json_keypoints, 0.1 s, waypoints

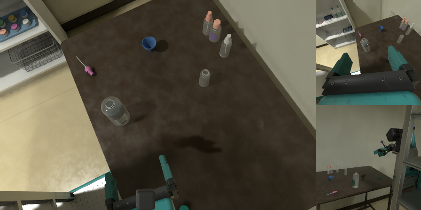R 560 58 324, 14 92 -37, 99 -15 -1, 94. Camera 621 -12 807, 6 34 -94, 90 -43 -10
{"arm": {"points": [543.3, -52.1, 368.8, 503.1, 66.4, 324.3, 615.9, 49.5, 323.5]}}

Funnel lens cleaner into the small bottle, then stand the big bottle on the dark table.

{"arm": {"points": [543.4, -52.5, 357.8, 503.2, 66.0, 313.3, 615.9, 49.1, 312.4]}}
